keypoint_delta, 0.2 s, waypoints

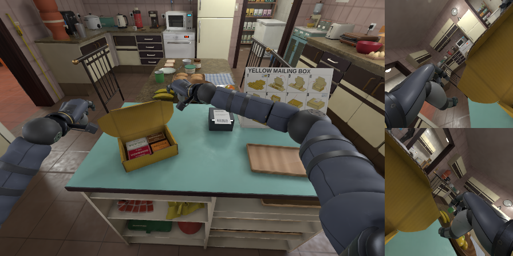R -85 360 648, -33 80 50, -60 -59 54, 42, tips 15 8 124, 15 85 125, 6 44 74, -10 40 66, -22 39 59. L -388 360 501, -14 80 58, 1 59 -81, 32, tips 15 -15 124, 15 -79 125, 6 -44 74, -10 -40 66, -22 -39 59. Base. Head -19 40. Camera 535, 0 64 77, 100 0 0

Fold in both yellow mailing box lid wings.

R487500492491496501499505491t499505500i500495500m500500500r500500500l500500500 L517500505500498504499503497t500500500i500500500m500500500r500500499l500500500 B500500500
